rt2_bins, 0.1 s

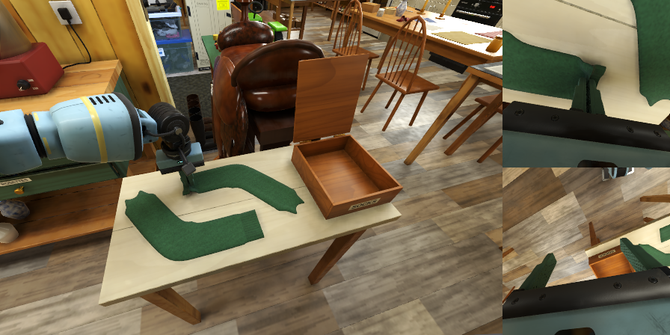R 296 -382 318, 0 0 -100, 0 100 0, 110. L 596 161 23, 0 1 -100, -26 97 1, 4. Base. Head -3 47. Camera 207 -4 492, 68 -4 -73, -5 -100 0

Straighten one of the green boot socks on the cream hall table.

0 128 128 128 128 128 128 0 128 120 149 128 128 128 255 128 128 128 128 128
